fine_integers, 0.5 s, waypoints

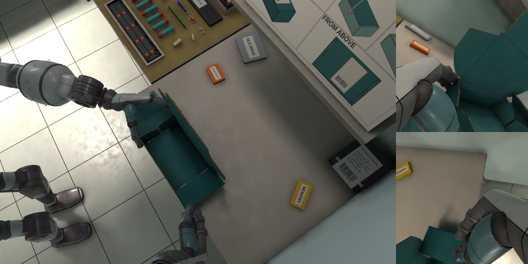R 713 -316 128, 31 85 -41, 20 -48 -85, 13, tips 22 43 152, 30 73 154, 6 79 154. L 694 -33 45, 25 -90 -36, -96 -26 -1, 119, tips 23 14 150, 30 -134 150, 6 -133 153. Base. Camera 753 -397 934, 6 33 -94, 94 -34 -6
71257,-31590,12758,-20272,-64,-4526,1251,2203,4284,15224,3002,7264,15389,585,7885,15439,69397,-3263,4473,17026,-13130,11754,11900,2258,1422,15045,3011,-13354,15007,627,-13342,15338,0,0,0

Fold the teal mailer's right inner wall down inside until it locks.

74041,-30650,8566,-20209,1042,-4548,762,2140,4423,15196,2995,7254,15438,587,7500,15400,68844,-2126,4367,16909,-13208,11692,11268,2000,-1671,15385,2980,-11805,15418,633,-11204,15534,9,-8,0
